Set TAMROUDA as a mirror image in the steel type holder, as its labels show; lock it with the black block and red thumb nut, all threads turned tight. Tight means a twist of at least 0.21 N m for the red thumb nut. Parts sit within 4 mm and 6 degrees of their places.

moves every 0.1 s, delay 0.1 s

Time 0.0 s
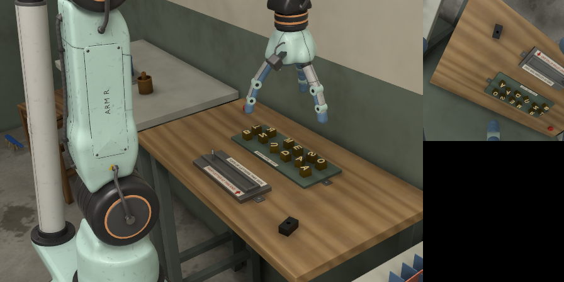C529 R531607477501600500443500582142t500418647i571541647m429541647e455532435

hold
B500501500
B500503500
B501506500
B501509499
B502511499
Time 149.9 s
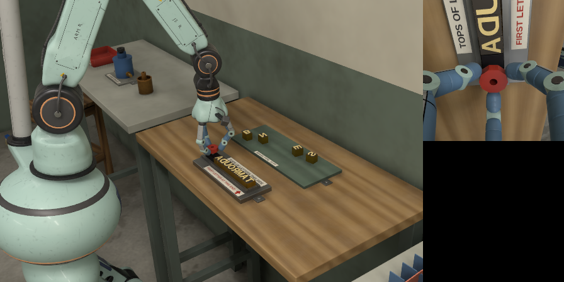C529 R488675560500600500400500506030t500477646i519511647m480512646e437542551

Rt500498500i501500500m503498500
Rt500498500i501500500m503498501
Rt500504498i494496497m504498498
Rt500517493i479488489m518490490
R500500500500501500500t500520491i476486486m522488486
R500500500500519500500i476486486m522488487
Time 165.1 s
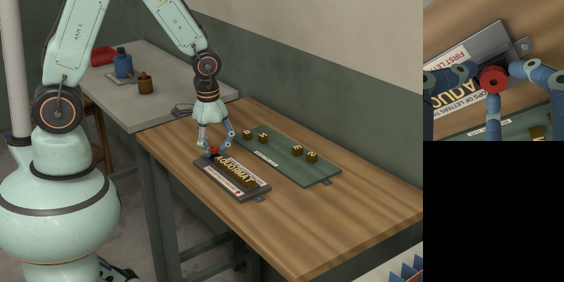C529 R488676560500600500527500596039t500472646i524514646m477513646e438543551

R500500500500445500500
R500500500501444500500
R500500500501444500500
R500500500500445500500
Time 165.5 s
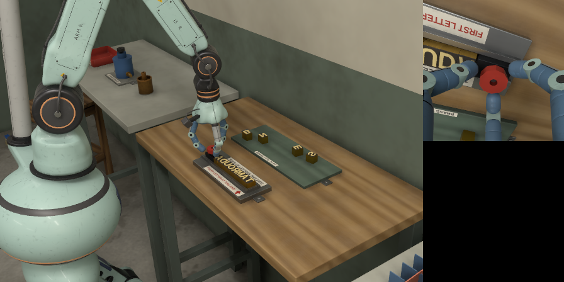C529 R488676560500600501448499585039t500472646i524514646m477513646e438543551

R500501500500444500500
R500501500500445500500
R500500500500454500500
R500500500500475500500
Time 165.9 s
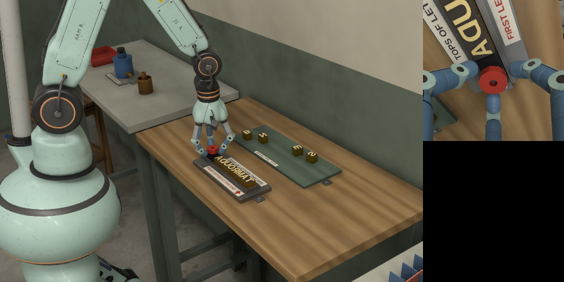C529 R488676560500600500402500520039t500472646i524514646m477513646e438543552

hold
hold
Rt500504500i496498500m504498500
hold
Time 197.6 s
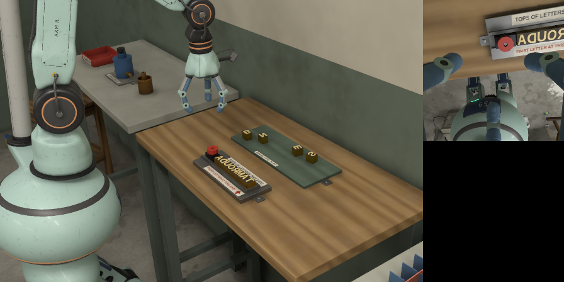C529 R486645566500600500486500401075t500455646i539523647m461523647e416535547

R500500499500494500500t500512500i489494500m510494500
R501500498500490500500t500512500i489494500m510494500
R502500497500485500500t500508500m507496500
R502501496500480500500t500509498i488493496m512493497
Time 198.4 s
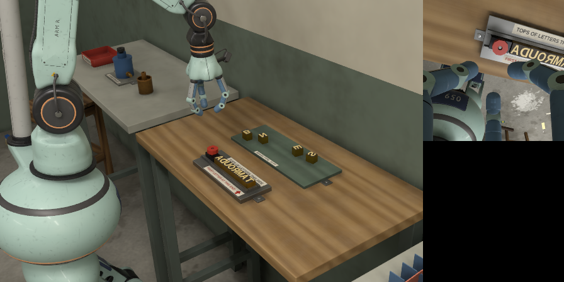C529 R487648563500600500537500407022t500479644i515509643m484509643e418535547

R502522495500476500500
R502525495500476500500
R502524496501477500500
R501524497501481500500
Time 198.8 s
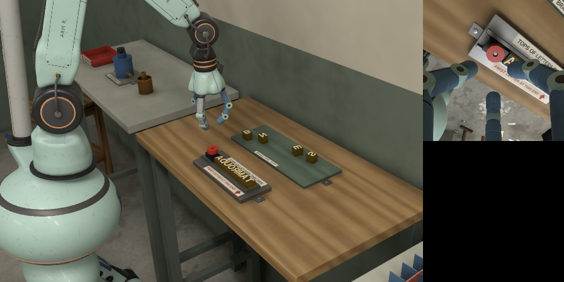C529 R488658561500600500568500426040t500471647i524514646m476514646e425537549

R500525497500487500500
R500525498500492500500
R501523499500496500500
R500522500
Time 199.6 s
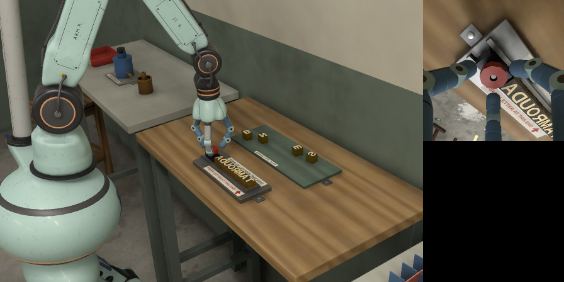C529 R488675560500600500577500437041t500471647i525514646m475514646e438543551

R500504500t500505500i496498500m504498500
hold
R500501500t500505500i496498500
Rt500505500i496498500m504498500
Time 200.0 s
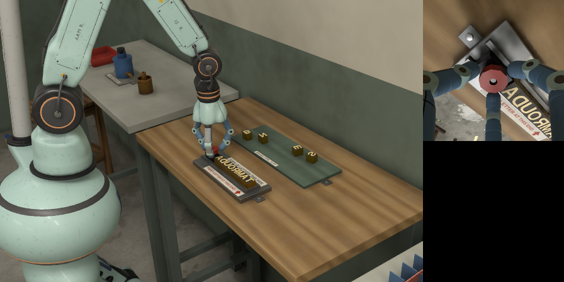C529 R488676560500600500577500437033t500476647i522512646m478512646e438543551

Rt500505500i496498500m504498500
Rt500505500i496498500m504498500
Rt500500499i499500500m504498500
Rt500513494i485491492m515491492
Rt500525486i470483480m529483480
Rt500528484i468481476m531482476
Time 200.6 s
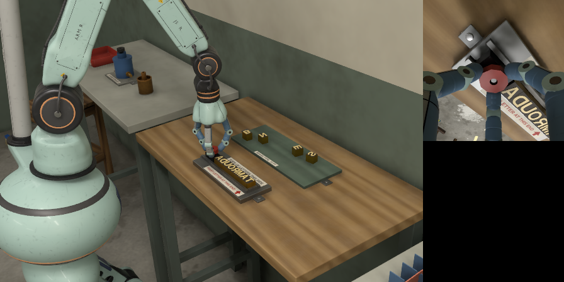C529 R488676560500600500577500437025t500479646i518511646m482510646e439543551

Rt500524487i472483481m527484481
hold
Rm527484481
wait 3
R500499501500507500500
R500499501500514500500
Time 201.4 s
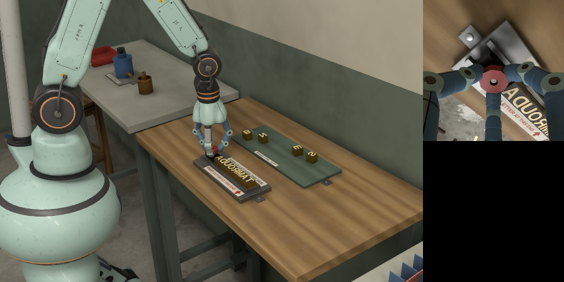C529 R488676560500600500575500434024t500480646i518510646m483510646e439543551

R500499500500517500500t500525486i470482478m529483479
R501499500499517499500t500528484i466481474m531481475
R501499501499511499500t500530481i462481470m533478472
Rt500532479i459482467m532476470
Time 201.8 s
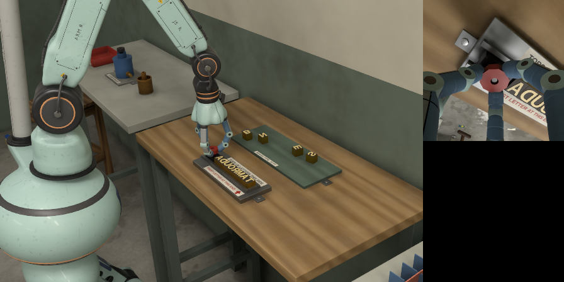C529 R488676560500600500560500420023t500481646i521507646m486512645e438543552

Rm531476471
R502499501500501500500t500531480i459483468m531475471
R502499501500502500500
R502499501500505500500
R502499501500508500500i458484467m530475471
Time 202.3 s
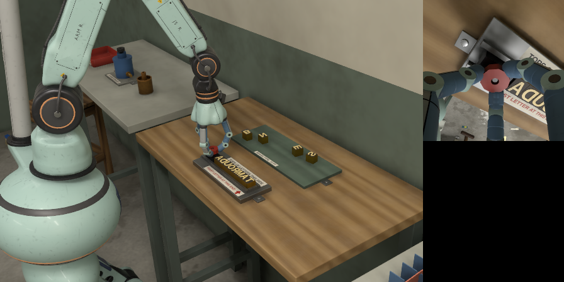C529 R487677560500600500558500419023t500481645i521507646m487512645e438543552

R502499501500506500500
hold
R503499501
Rt501531481i456485467m529474472
R500500500500500500500
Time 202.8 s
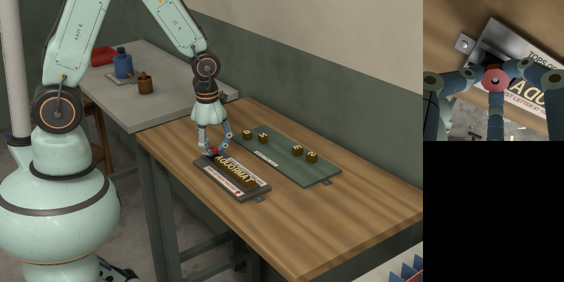C529 R487677560500600500554500416023t500481645i521507646m487511645e438543552

hold
Rt501531481i456486467m528473472
hold
R500500500500500500500t501531480
Rt501530480i455487466
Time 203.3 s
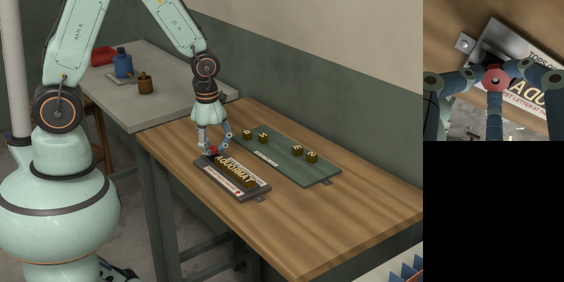C529 R487677560500600500555500417023t500481645i521508646m486509645e438543551

Rt501530480
Rt501530481
Rt501529482i456485466m530478473
Rt501515493i477491489m515488490
Rt500499500i500500501m500500501
Rt500498500i501501500m498501500
Rt500496500i502502500m496502500
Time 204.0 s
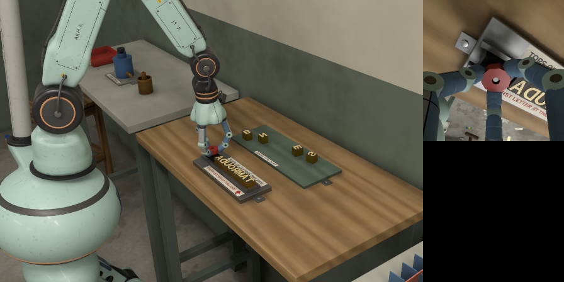C529 R487676559501600500556500417026t500480646i523508647m485510645e438543551

Rt500493500i503505499m492504500
Rt500492501i503507500m490504501
Ri501505500m493503501
Rt500498500i500502500
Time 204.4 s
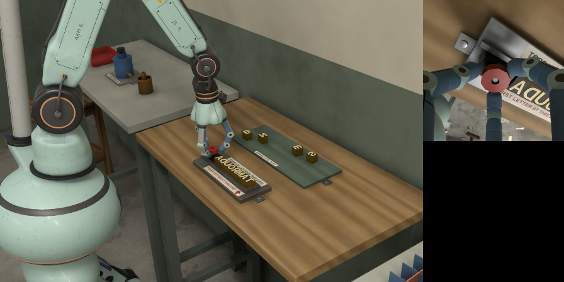C529 R487677560500600500555500417037t500473646i526512646m479513646e438543551

R501496500500501500500i499500500
R502490501500503500500
R502481501
R501471501t500498500i501501500m498501500
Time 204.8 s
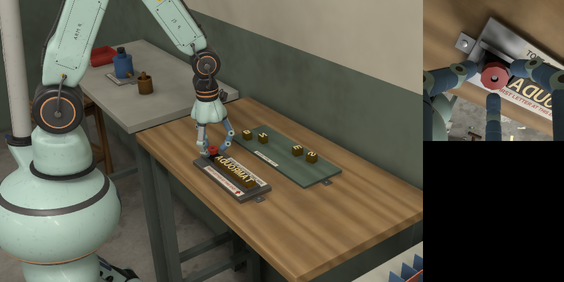C529 R488674560500600500553500415041t500471646i525514646m475514646e435541551

R499460505t500486500i512507500m487507500
R496453510t500483500i514509500m486508500
R495455513i512507500
R495461514t500494500m494504500
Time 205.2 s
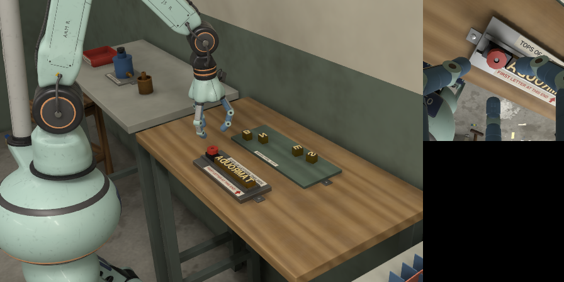C529 R487656563501600500553500415067t500458646i536521647m465520646e421536548

R496473511
R498486506
R500494502
hold
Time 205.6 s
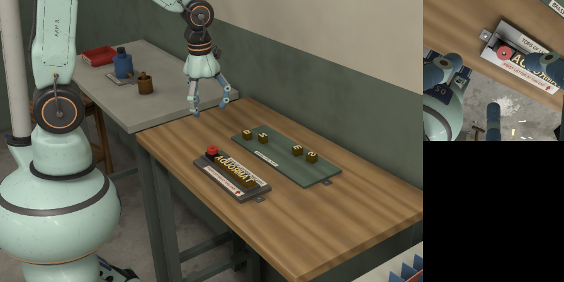C529 R485645566501600500553500415075t500454646i539523647m461523646e415534547

R500500500
hold
hold
hold
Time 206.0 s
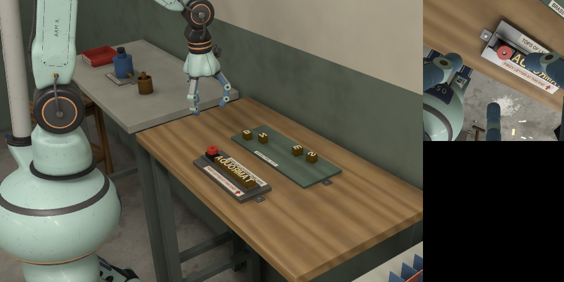C529 R485645566500600500553500415075t500454646i539523647m461523646e415535547

hold
hold
hold
hold
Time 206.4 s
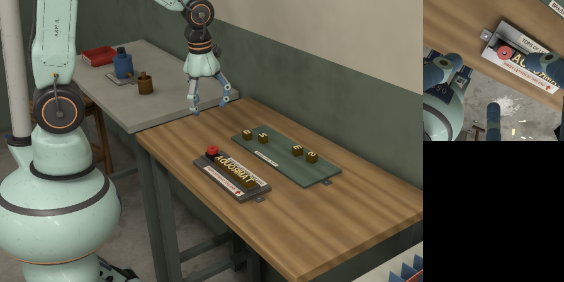C529 R485645566500600500553500415075t500454646i539523647m461523646e416535547

done
